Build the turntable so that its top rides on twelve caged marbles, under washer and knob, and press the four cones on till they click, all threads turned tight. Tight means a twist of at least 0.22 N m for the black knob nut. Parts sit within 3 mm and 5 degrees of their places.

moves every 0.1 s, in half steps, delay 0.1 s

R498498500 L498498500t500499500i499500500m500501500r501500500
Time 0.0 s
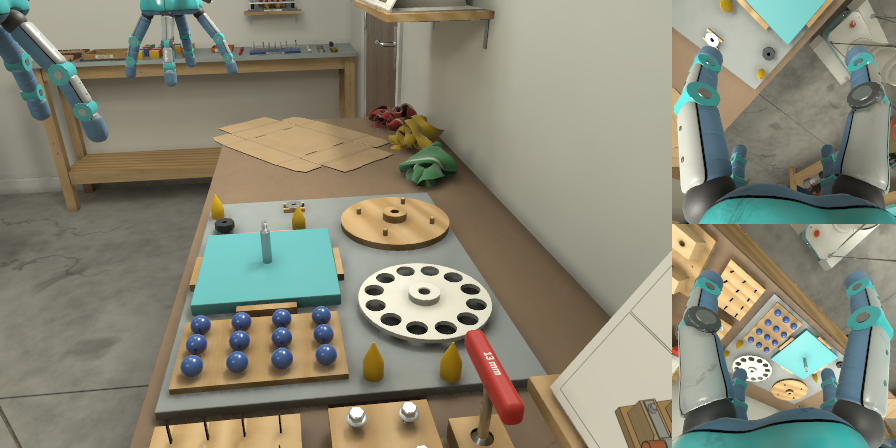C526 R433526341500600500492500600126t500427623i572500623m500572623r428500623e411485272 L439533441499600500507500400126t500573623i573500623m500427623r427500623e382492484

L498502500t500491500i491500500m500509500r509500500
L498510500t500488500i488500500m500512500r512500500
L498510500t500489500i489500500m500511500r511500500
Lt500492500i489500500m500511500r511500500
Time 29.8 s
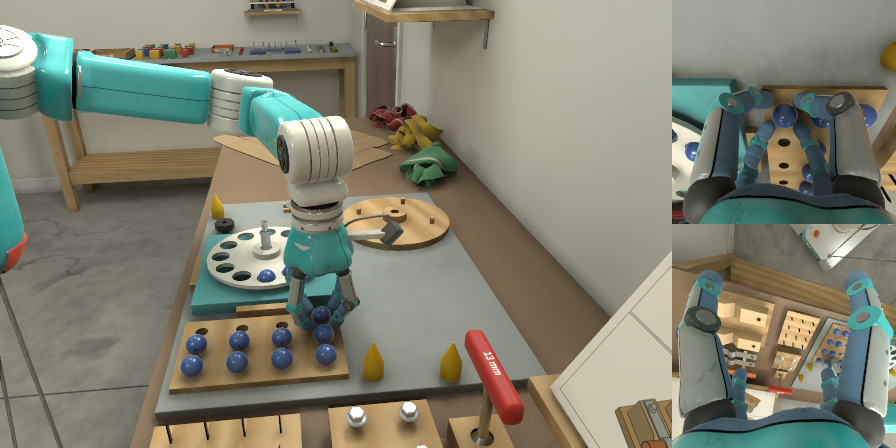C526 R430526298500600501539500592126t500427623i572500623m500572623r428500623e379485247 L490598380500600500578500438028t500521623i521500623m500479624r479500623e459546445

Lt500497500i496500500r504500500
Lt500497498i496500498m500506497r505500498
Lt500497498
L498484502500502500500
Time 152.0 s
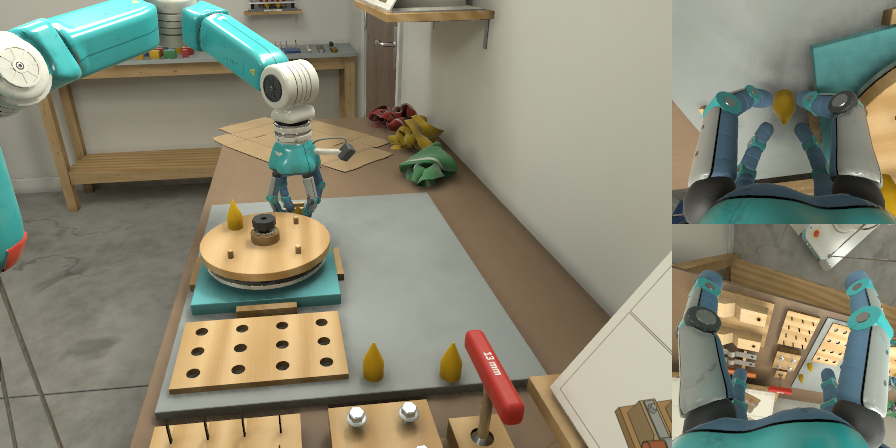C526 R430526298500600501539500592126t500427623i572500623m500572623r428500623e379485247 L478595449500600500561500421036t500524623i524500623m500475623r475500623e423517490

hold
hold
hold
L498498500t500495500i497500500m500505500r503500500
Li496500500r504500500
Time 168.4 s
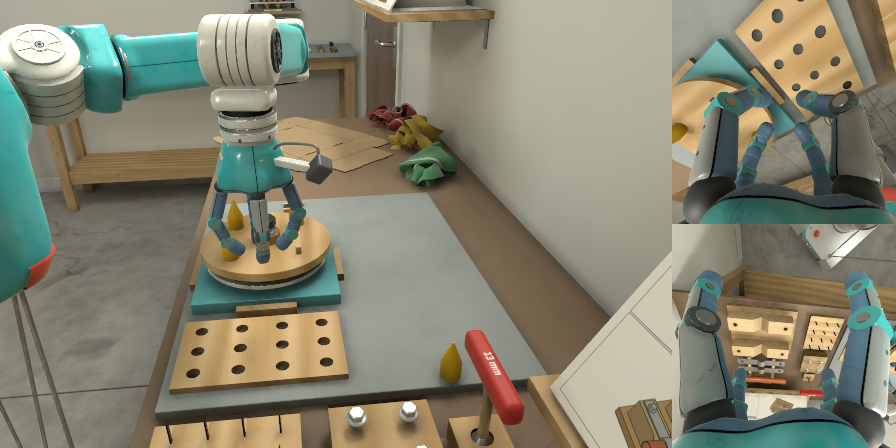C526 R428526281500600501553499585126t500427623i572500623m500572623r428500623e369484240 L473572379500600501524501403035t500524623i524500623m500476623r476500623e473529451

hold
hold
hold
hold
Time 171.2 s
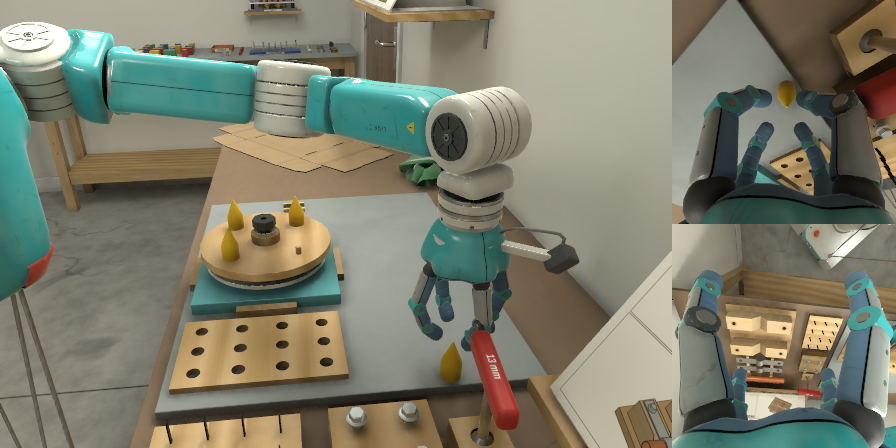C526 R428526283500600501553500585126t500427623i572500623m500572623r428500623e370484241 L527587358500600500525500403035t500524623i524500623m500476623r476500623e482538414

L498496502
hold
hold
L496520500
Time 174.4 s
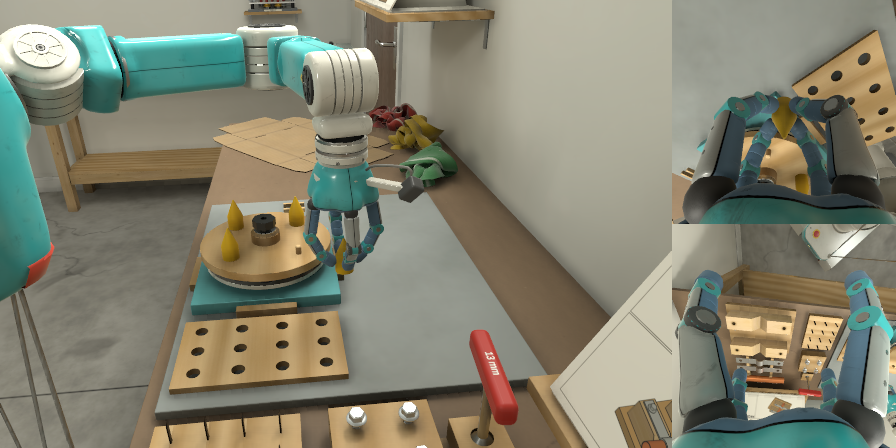C526 R428526283500600501553500585126t500427623i572500623m500572623r428500623e370484241 L494580391501600500525500403019t500516622i516500623m500484622r484500623e467528459

L434462566
L446474555
L461486540
L479492521
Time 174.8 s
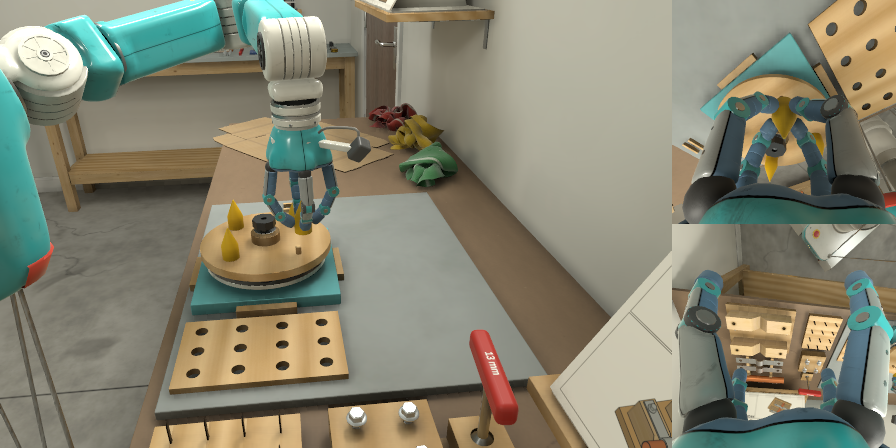C526 R428526283500600501553500585126t500427623i572500623m500572623r428500623e370484241 L483575402500600500525500403019t500516622i516500623m500484622r484500623e457516469

hold
L500498502
hold
L500500502
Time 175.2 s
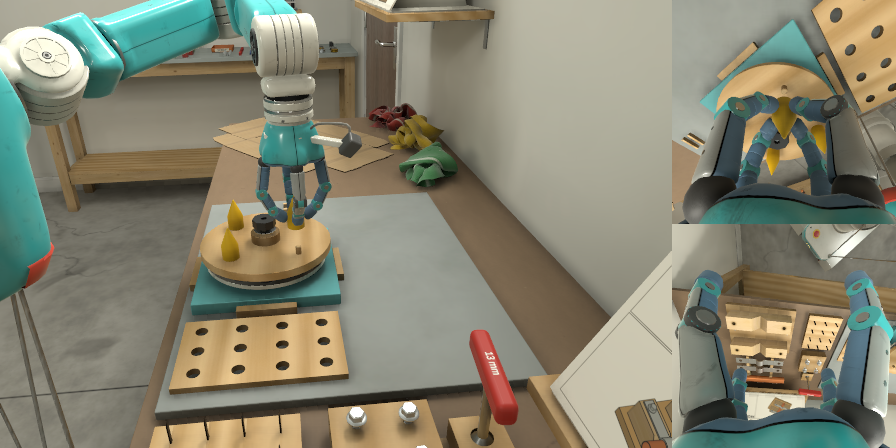C526 R428526283500600501553500585126t500427623i572500623m500572623r428500623e370485241 L481574404500600500525500403019t500516622i516500623m500484622r484500623e454512471

L500516500
L502534498
L502536498
L500526500
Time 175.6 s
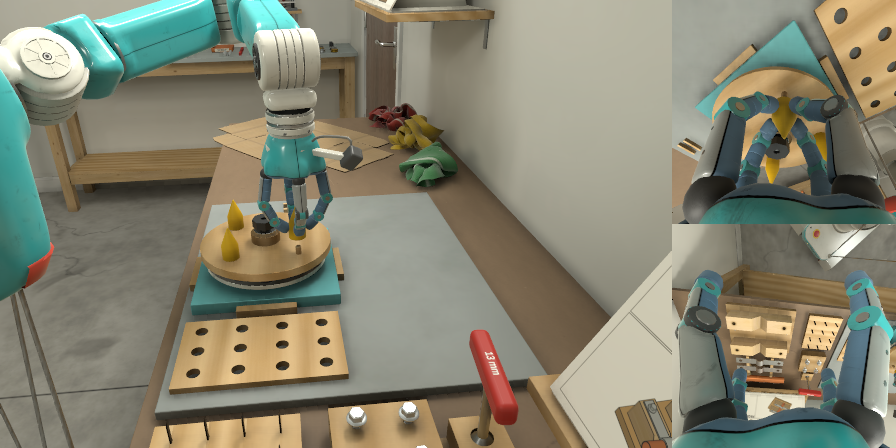C526 R428526283500600501553500585126t500427623i572500623m500572623r428500623e370484241 L482579404500600500525500403019t500516622i516500623m500484622r484500623e455514470

L498518502
L498516502
hold
L500502500
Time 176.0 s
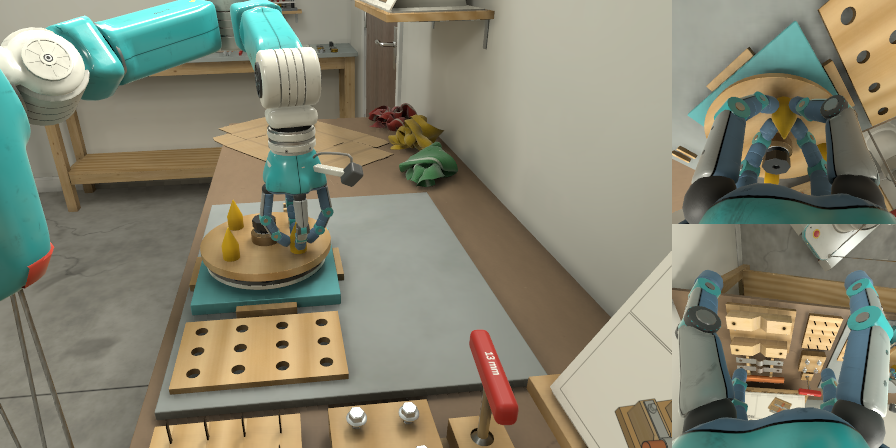C526 R428526283500600501553500585126t500427623i572500623m500572623r428500623e370484241 L482584404500600500525500403019t500516622i516500623m500484622r484500623e456517470

hold
hold
hold
L498504502t500490495i484500491m500515492r516500491
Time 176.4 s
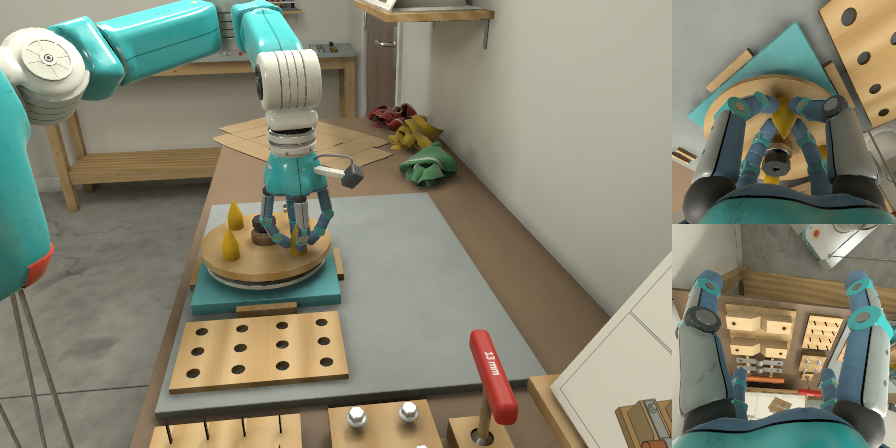C526 R428526283500600501553500585126t500427623i572500623m500572623r428500623e370484241 L482584404500600500525500403019t500516622i516500623m500484622r484500623e456517470

L498514502t500482490i473500482m500526484r527500482
L498518500t500475483i465500472m500534474r535500472
L498522502
L500522502m500534473
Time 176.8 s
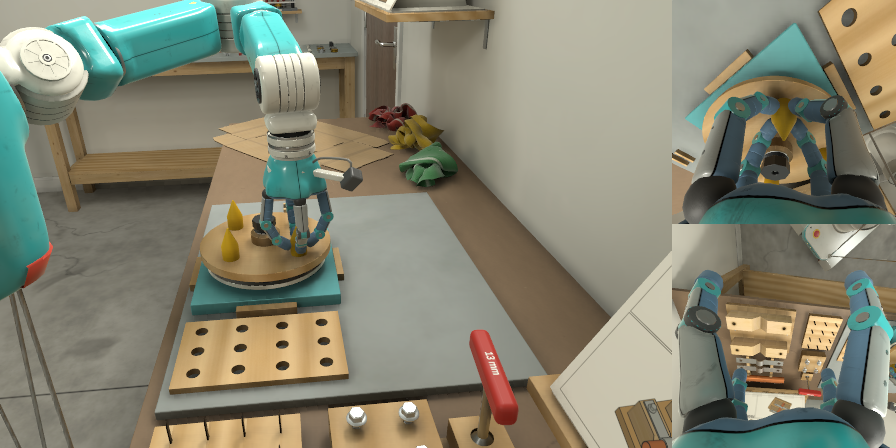C526 R427526283500600501553499585126t500427623i572500623m500572623r428500623e370484241 L482585403501600500525500403016t500515621i515500621m500485621r485500621e456518470

Lm500534474r534500474
L500508504
L500498504
L500492502
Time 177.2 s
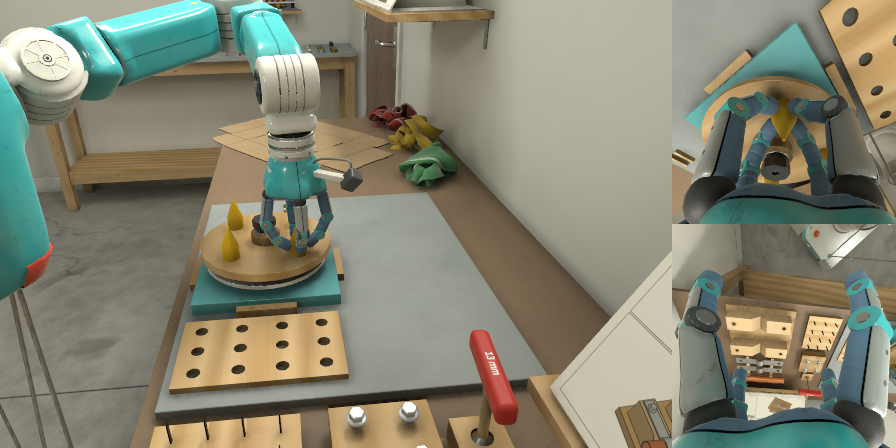C526 R428526283500600501553500585126t500427623i572500623m500572623r428500623e370485241 L482585404500600500525500403016t500515621i515500621m500485621r485500621e456518470

L498490500
hold
hold
hold
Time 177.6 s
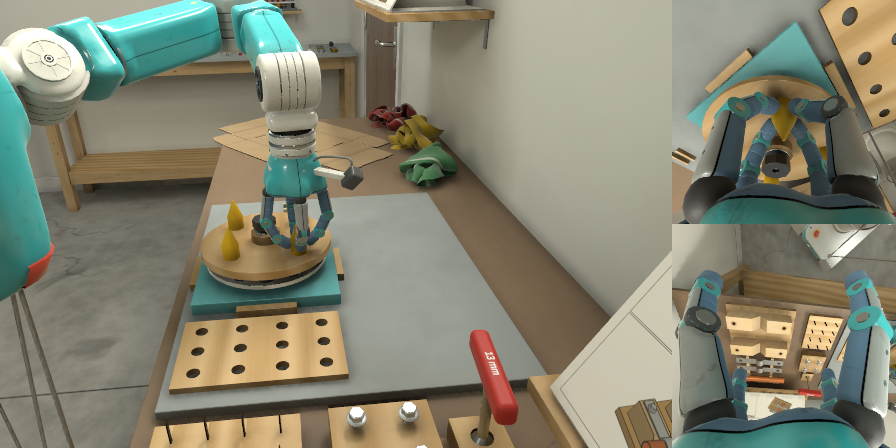C526 R428526283500600501553500585126t500427623i572500623m500572623r428500623e370485241 L482585404500600500525500403017t500515621i515500621m500485621r485500622e456517470

L500496500t500487493i480500489m500520489r520500489
L500498500t500501500i499500500m500501500r501500500
Lt500501500i501500500m500499500r499500500
L498494502t500502500i502500500m500498500r498500500
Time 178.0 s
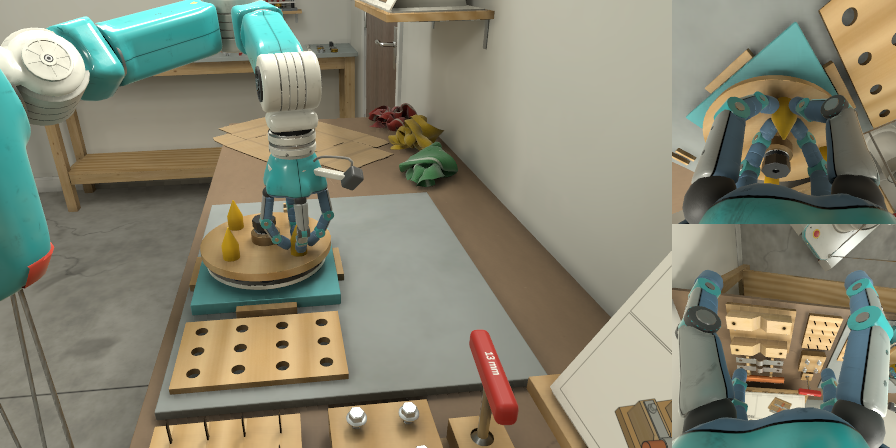C526 R428526283500600501553500585126t500427623i572500623m500572623r428500623e370484241 L482585404500600500525500403021t500517622i517500623m500483623r483500623e456518470

L498470502t500503499i503500499m500497499r497500499
L498440498t500508500i509500500m500492500r492500500
L499418482t500517501i518500501m500483501r483500501
L502408466t500515501m500484501r484500501
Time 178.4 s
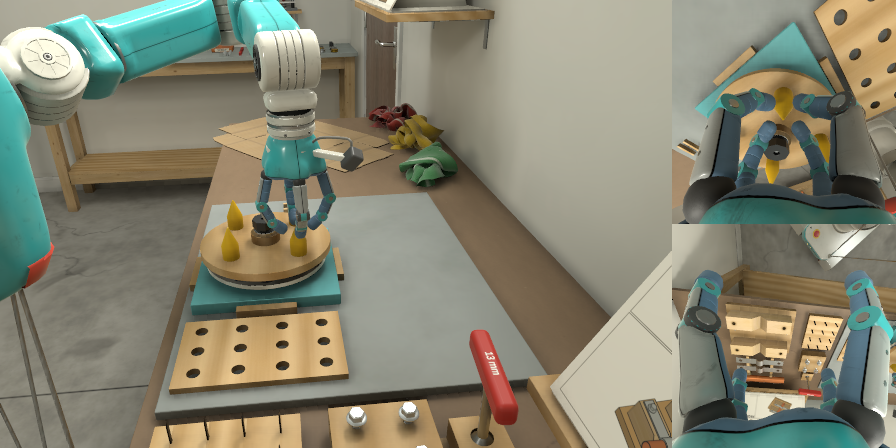C526 R428526283500600500553500585126t500427623i572500623m500572623r428500623e370484241 L482576403500600500525500403032t500523622i522500622m500478622r478500622e455515470

L503410448t500510501
L502420436i505500500
L502436438t500502500
L503450450e539500448
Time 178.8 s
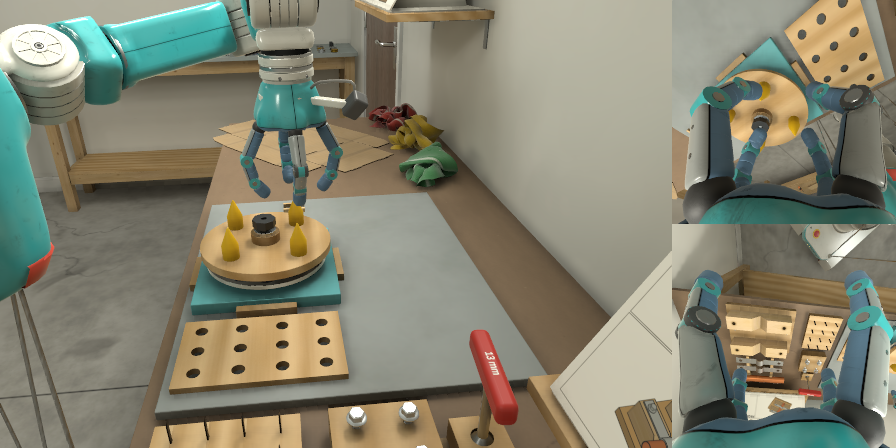C526 R428526283500600500553500585126t500427623i572500623m500572623r428500623e370484241 L483558391500600500525500403058t500536623i536500623m500464623r464500623e464518462

L500470472t500501500i501500500m500499500r499500500e520492471
L499488492
hold
hold
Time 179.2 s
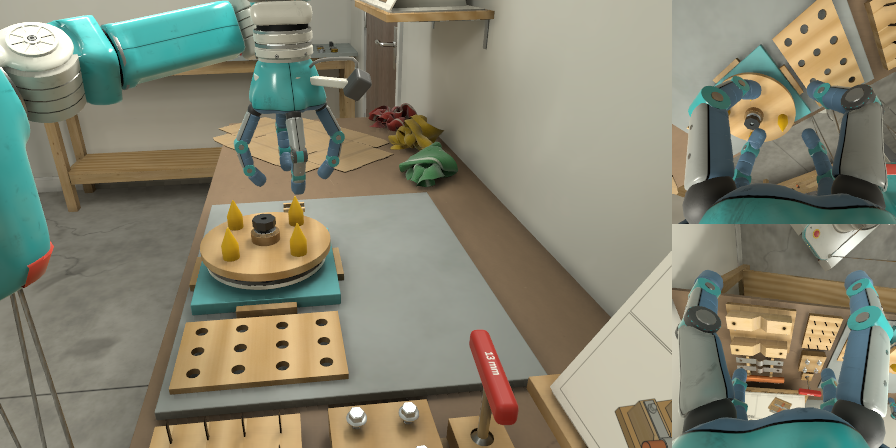C526 R428526283500600500553500585126t500427623i572500623m500572623r428500623e370484241 L483553386500600500525500403060t500537623i536500623m500464623r463500623e469518455

hold
hold
hold
hold
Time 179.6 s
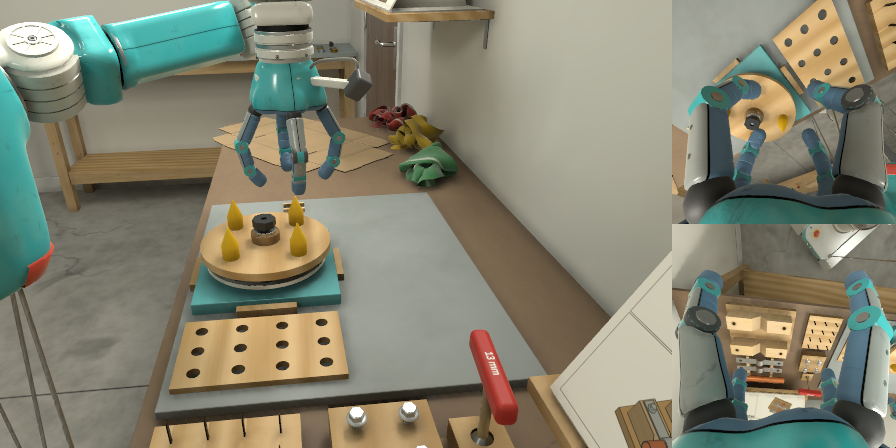C526 R428526283500600501553500585126t500427623i572500623m500572623r428500623e370484241 L483553386500600500525500403060t500537623i536500623m500463623r463500623e469518455

hold
hold
hold
hold
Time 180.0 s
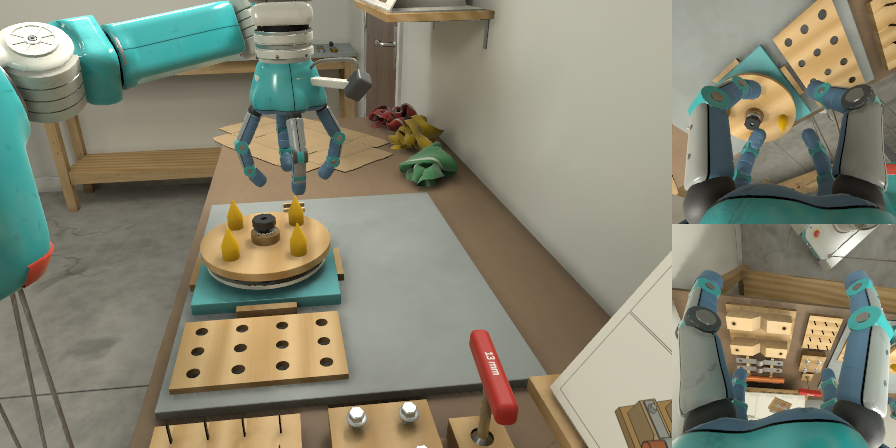C526 R428526283500600501553500585126t500427623i572500623m500572623r428500623e370484241 L483553386500600500525500403060t500537623i536500623m500463623r463500623e469518455

hold
hold
hold
hold
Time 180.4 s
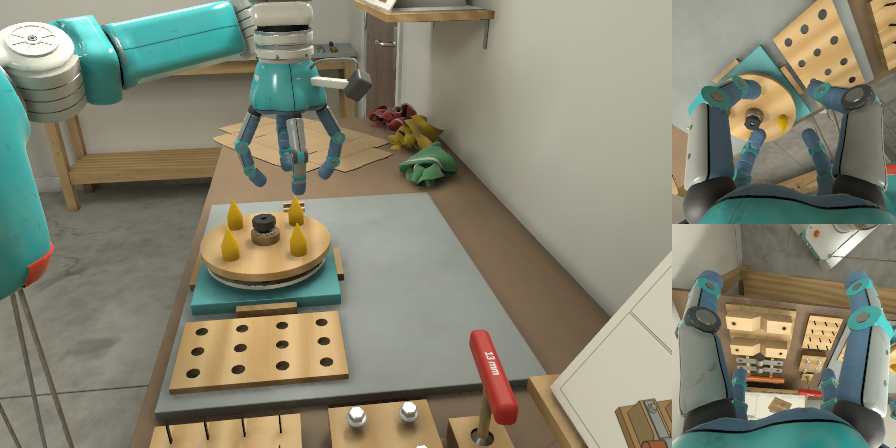C526 R428526283500600501553500585126t500427623i572500623m500572623r428500623e370484241 L483553386500600500525500403060t500537623i536500623m500463623r463500623e469518455

hold
hold
hold
hold
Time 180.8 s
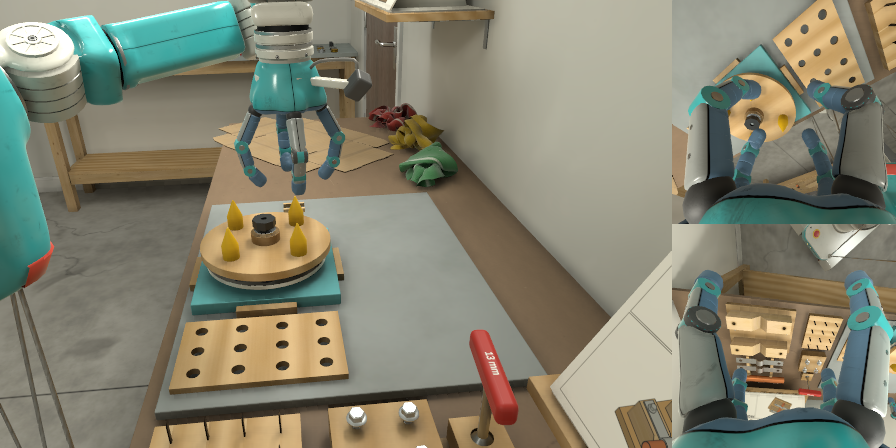C526 R428526283500600501553500585126t500427623i572500623m500572623r428500623e370484241 L483553386500600500525500403060t500537623i536500623m500463623r463500623e469518455

done
